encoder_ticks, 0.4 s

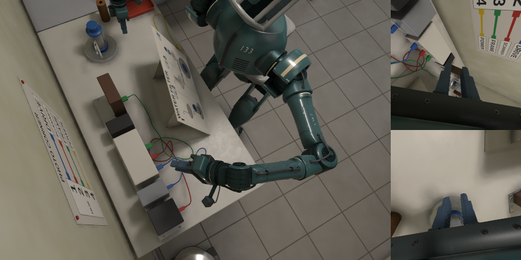R joints 128 107 -115 118 -86 95 36, 311 -451 125, 13 18 -97, 36 91 21, 20. L joints 97 60 -79 90 122 -57 -127, 567 206 302, 43 -72 -55, 21 -52 83, 19. Torso joints 299. Base. Camera 692 339 1134, -28 -21 -94, -74 67 7
3499,3270,743,3389,1072,3130,2453,20,3153,2725,1145,3070,3431,1399,602,19,299,0,0,2048

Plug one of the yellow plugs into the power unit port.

3479,3287,759,3374,1078,3139,2558,20,3153,2725,1145,3070,3431,1399,602,19,299,0,0,2048
